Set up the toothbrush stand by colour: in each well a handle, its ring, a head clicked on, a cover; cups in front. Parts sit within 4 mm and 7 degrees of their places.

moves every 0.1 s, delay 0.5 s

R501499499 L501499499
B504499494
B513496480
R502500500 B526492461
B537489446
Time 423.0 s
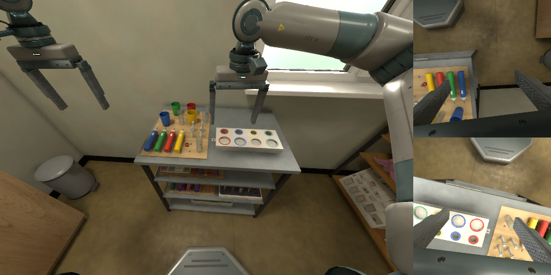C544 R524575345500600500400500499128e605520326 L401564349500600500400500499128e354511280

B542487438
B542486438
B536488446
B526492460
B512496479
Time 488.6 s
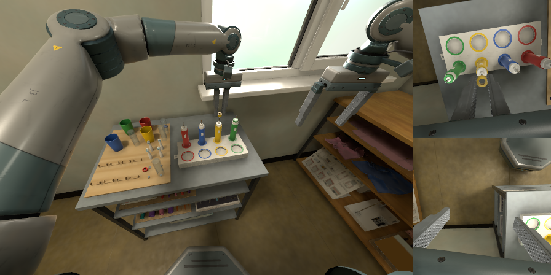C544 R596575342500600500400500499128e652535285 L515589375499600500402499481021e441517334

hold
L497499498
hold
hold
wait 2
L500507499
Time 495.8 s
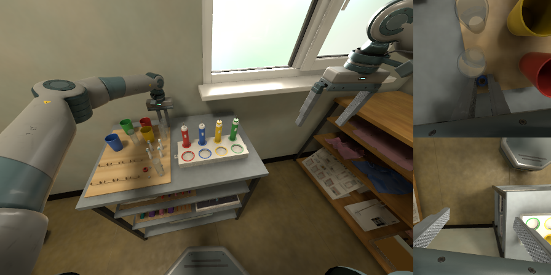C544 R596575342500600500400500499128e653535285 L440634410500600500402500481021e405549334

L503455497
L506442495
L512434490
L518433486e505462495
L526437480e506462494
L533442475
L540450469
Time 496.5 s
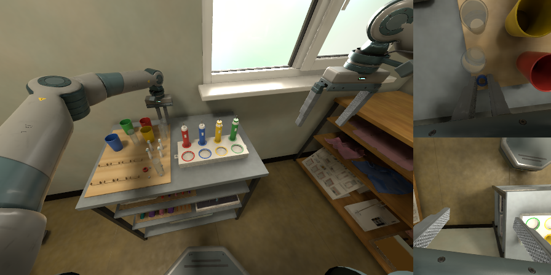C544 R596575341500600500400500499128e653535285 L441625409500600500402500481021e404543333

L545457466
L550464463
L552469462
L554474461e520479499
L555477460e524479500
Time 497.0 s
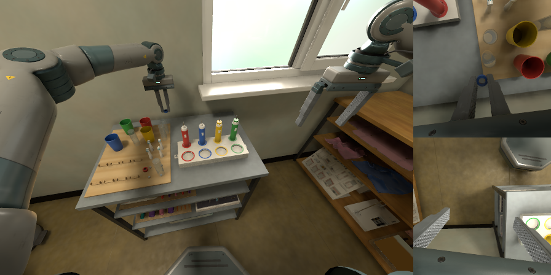C544 R596575342500600500400500499128e653535285 L452597402499600501402500481021e405527330

L556483459
L556489459
L551500461
L545510466
L530519477
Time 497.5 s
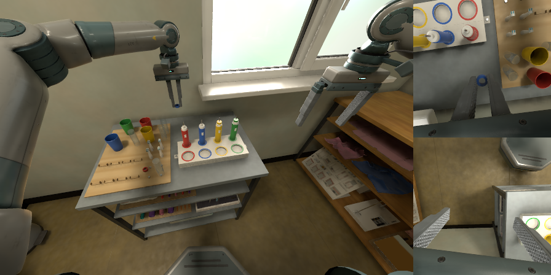C544 R596575342500600500400500499128e653535285 L474584387499600500402499481021e411517329

L516522487
L505517495
L500509498
hold
hold
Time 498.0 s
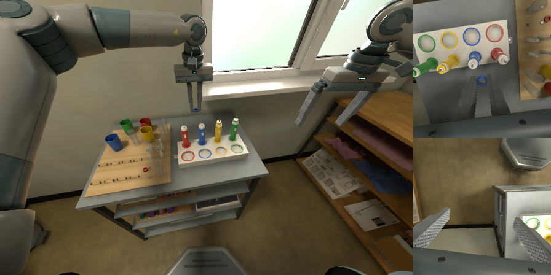C544 R596575342500600500400500499128e653535285 L493584373499600500402499481021e420514330

hold
hold
L499507500e502503501
L499515500e502507503
L499521500e502510504
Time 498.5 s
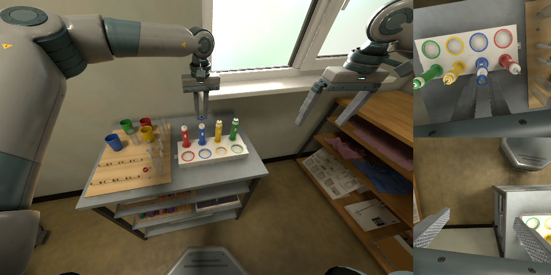C544 R596575342500600500400500499128e653535285 L496589371500600500402500481021e421516331

L499522500
L499520499
L499516499
L499510499
hold
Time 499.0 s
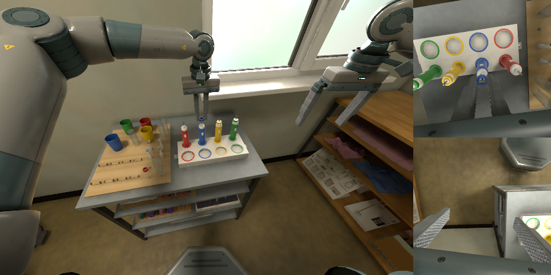C544 R596575342500600500400500499128e653535285 L496593371500600500402500481021e421517332

hold
hold
L499502499
L499501499500500500510
L499501499500500500509
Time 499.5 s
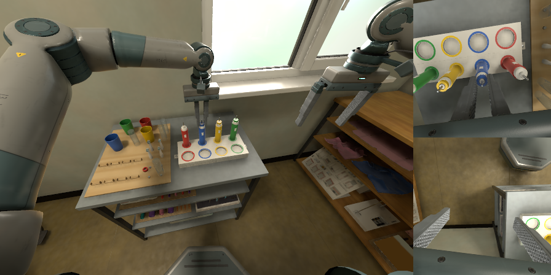C544 R596575342500600500400500499128e653535285 L496599372500600500402500481021e421520333

hold
hold
L499496498
L498487499
L497476498
L491465495
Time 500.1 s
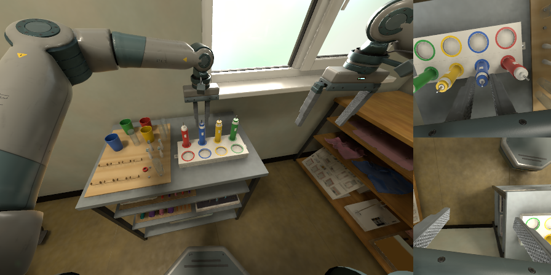C544 R596575342500600500400500499128e653535285 L496599371499600500402499481030e421520333

L482461489
L467471480e468483485
L455487473e454489482
L447506469e446499481
L444519468e444508481
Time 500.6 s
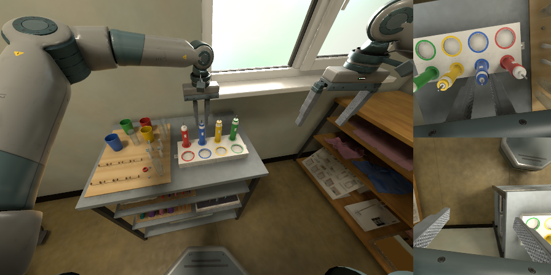C544 R596575342500600500400500499128e653535285 L495595371500600500402500481030e420517331

L445527468e445514481
L447531468e446517480
L448532468e449519479
L448533468e450520477
L448534468e450521474
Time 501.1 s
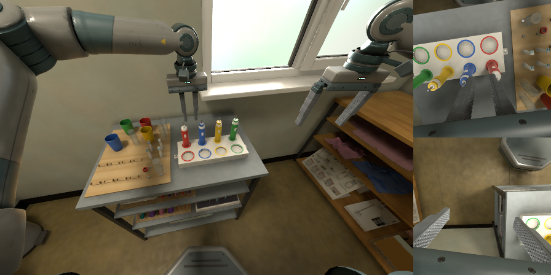C544 R596575342500600500400500499128e653535285 L480588363500600501402500481030e402513324

L448534469e451523472
L448535469e453525470
L450536470e456526469
L454536472e461526470
L460535476e467524473
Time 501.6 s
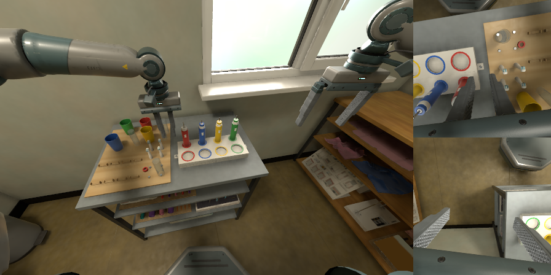C544 R596575342500600500400500499128e653535285 L459601350500600501402500481030e380520315

L472531483e479521483
L484526490e490516493
L494517496
hold
hold
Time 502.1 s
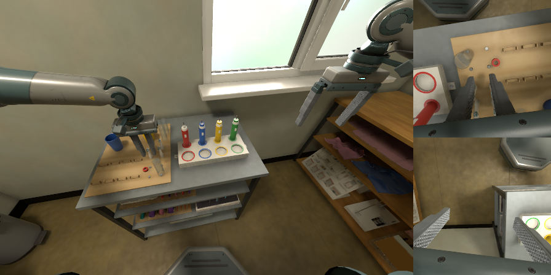C544 R596575342500600500400500499128e653535285 L437617338500600500402500481030e362531302

L500499499
hold
hold
L500509499
L500518499
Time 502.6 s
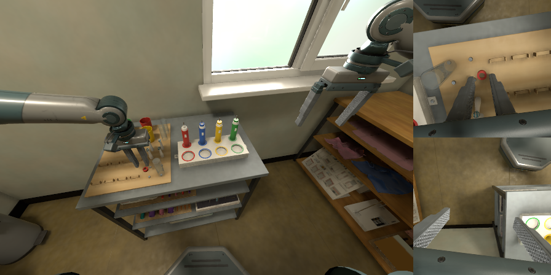C544 R596575342500600500400500499128e653535285 L433625335500600500402500481030e359535300

L500525499
L499524499
L499516499
L499509499
hold
hold
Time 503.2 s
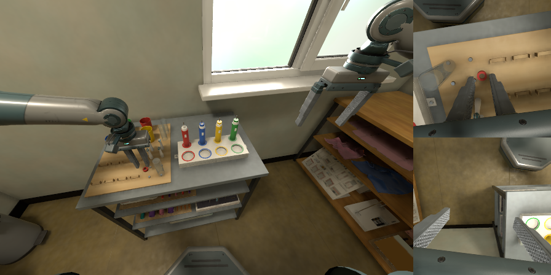C544 R596575342500600500400500499128e653535285 L433628335500600500402500481030e359537301

hold
L500500499500500500484
hold
hold
hold
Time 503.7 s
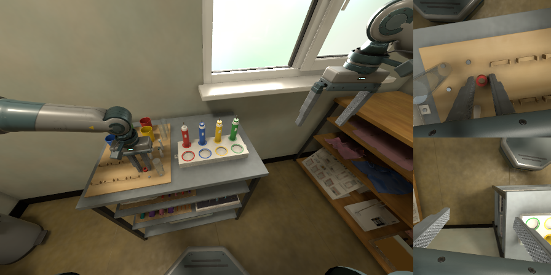C544 R596575342500600500400500499128e653535285 L433633335500600500402500481030e359540302

L500499499
L501490500500500500490
L504479502e503486501
L512463508e510477506
L520452514e518470512
L528446519
L531444523
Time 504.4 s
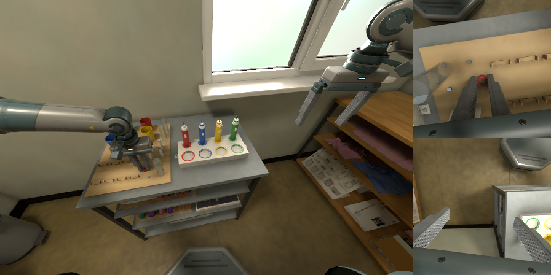C544 R596575342500600500400500499128e653535285 L433633335500600500402500481021e359540302

L533444524
L534444525
L535445525e536469519
L536446526e537470518
L537448527e541471518
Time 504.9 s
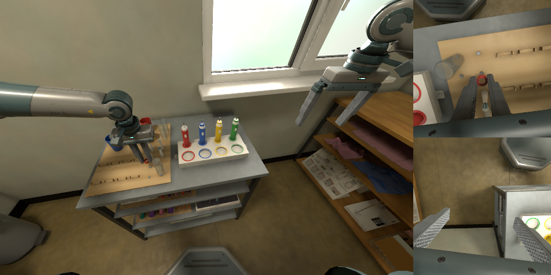C544 R596575342500600500400500499128e653535285 L440617340500600500402500481021e366529306

L539452529e543476519
L541461530e546481521
L543472531e548488523
L541490530e546497524
L537507527e541506523
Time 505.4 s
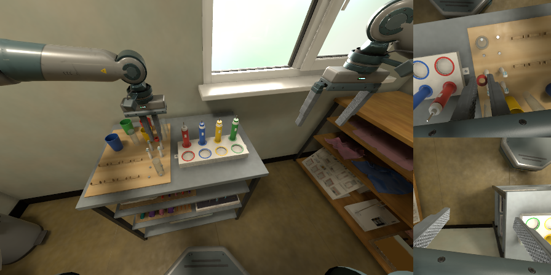C544 R596575342500600500400500499128e653535285 L454595351499600500402499481021e381516313

L525520518
L513524510
L504517503
hold
hold
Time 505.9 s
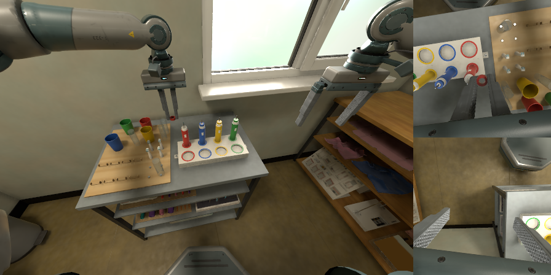C544 R596575342500600500400500499128e653535285 L472583365499600499402499481021e399511322

hold
hold
hold
L498507500
L498514500
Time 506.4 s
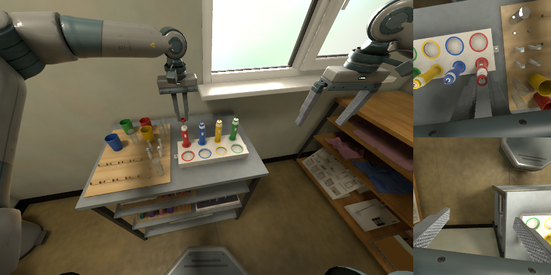C544 R596574342500600500400500499128e653535285 L476589367500600500402500481021e403514325

L498521500
L499522500
L499520499
L499517499
L499511499
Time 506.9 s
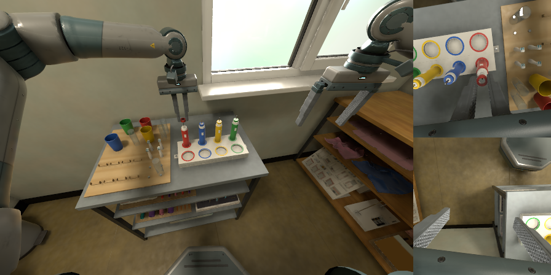C544 R596575342500600500400500499128e653535285 L476590368500600500402500481021e402515326

hold
hold
hold
L499503500
L499502499500500500510
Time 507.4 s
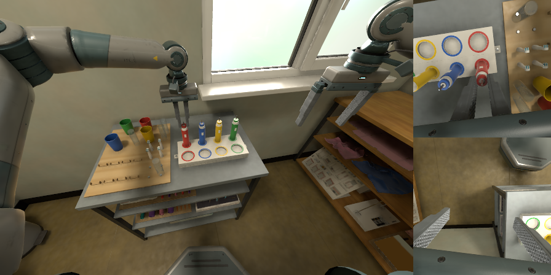C544 R596575342500600500400500499128e653535285 L476598368500600500402500481021e402519327

L498502499500500500508
hold
hold
L499496498
L499488499e502492498
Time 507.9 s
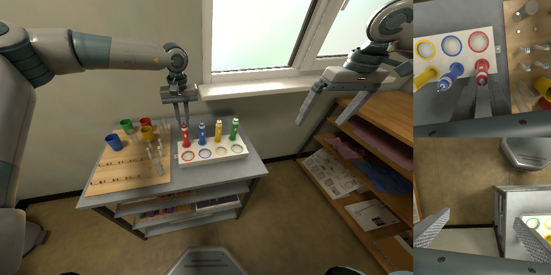C544 R596575342500600500400500499128e653535285 L476598368500600500402500481021e402520328

L499477499
L495465497
L489460494
L478471489
L467489484
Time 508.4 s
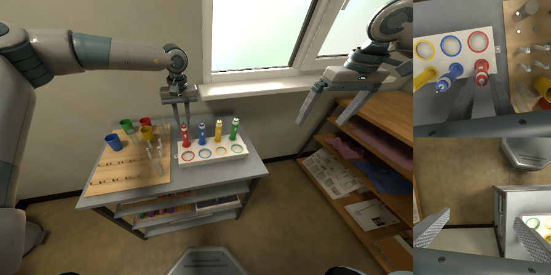C544 R596574342500600500400500499128e653535285 L476599368500600500402500481029e402519327

L460512480
L456529478500500500497e459515484
L455540478e459520484
L457545479e461523484
L460546480e465526486
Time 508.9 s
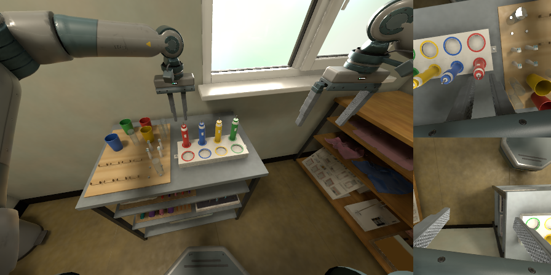C544 R596575342500600500400500499128e653535285 L472587366500600500402500481029e397513322

L466545483e470527488
L476539487e480523493
L486531492e490518498
L495519496e496512501
Le500505502
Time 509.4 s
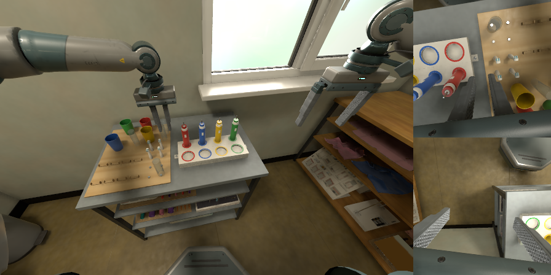C544 R596575342500600500400500499128e653535285 L455600358500600501402500481026e380521315

hold
hold
hold
L499511500
L499524500
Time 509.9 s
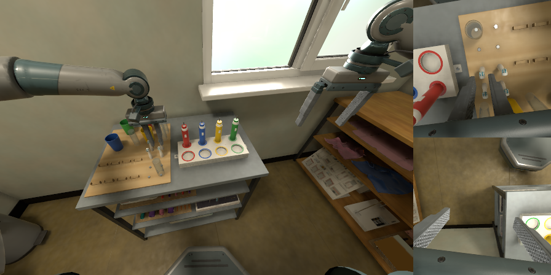C544 R596575342500600500400500499128e653535285 L447614354500600500402500481026e374528313

L499539500
L499544499
L499542499e505522509
L499534499
L500520499
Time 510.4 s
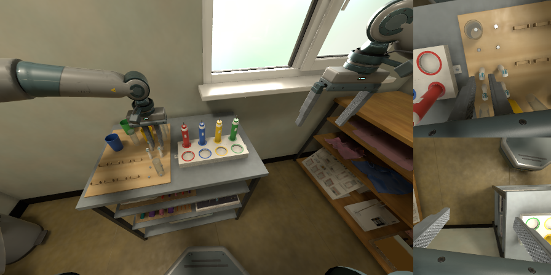C544 R596575342500600500400500499128e653535285 L447615354500600500402500481026e375529314

L500510499
hold
hold
hold
L499499499500500500474
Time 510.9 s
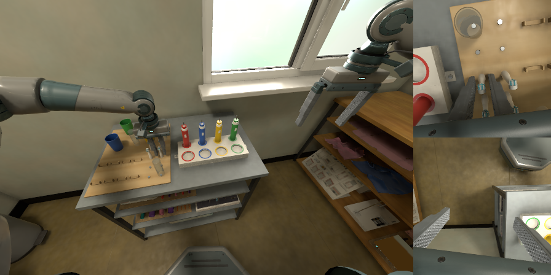C544 R596575342500600500400500499128e653535285 L447632354499600500402499481026e376537317

hold
hold
hold
L500493499
L500483499
L502468499
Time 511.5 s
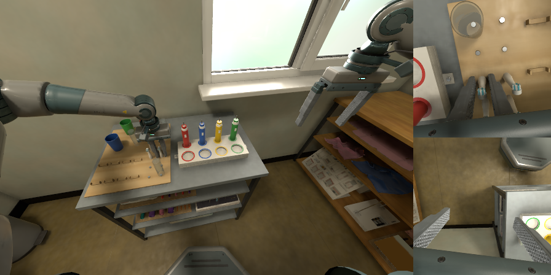C544 R596575342500600500400500499128e653535285 L447633354499600500402500481015e376538317

L506454499
L516446498e510471500
L530445498e521468507
L543451498e532470514
L554460499e544474521
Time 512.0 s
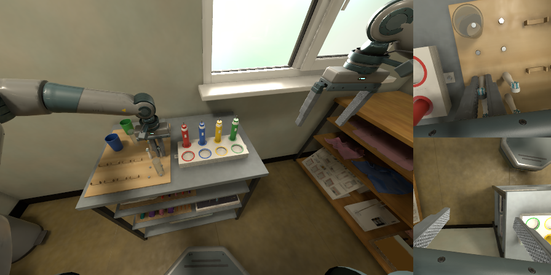C544 R596575342500600500400500499128e653535285 L447627354500600500402500481014e375536316

L560468501e549479523
L563471505e554482524
L563472510e556484522
L562473515e558488521
L561473518e559489518
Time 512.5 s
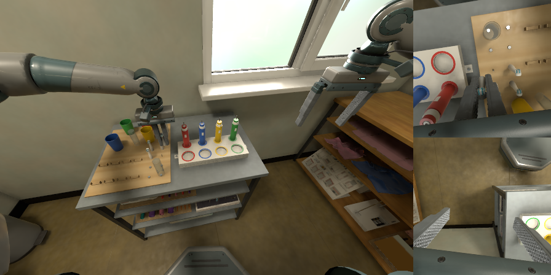C544 R596575342500600500400500499128e653535285 L459609354499600500402499481014e384524319

L560473520e560491516
L560473522e561492513
L559473523e563494511
L559474523e565496508
L559474524
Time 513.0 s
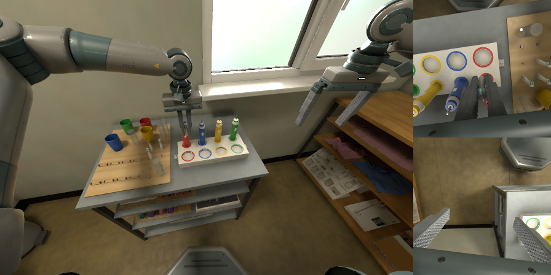C544 R596575342500600500400500499128e653535285 L485597359499600500402499481014e407517328

L560477525
L560480526
L557489524
L550501520
L536513515
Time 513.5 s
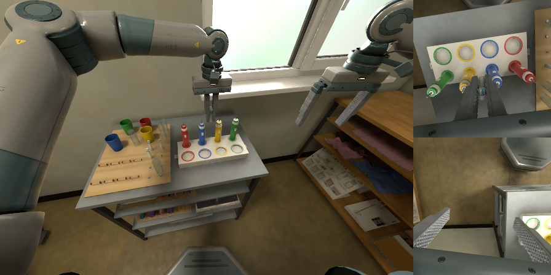C544 R596575342500600500400500499128e653535285 L510587368499600499402499481014e434514332

L520522508
L507521504
hold
L499505499
hold
